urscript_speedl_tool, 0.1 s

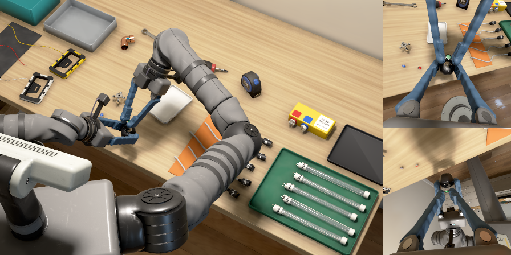R -170 1429 1067, -48 77 -42, 66 0 -75, 13. L -180 1473 1056, 55 71 45, 63 0 -78, 42. Camera 1564, 0 81 59, 100 0 0

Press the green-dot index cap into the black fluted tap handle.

speedl(in_tool([0.001, 0.007, 0.027, 0.00, 0.00, 0.00]), a=5) # right
rq_move(236) # right
speedl(in_tool([0.000, 0.000, 0.000, 0.00, 0.00, 0.00]), a=5) # left
rq_move(188) # left
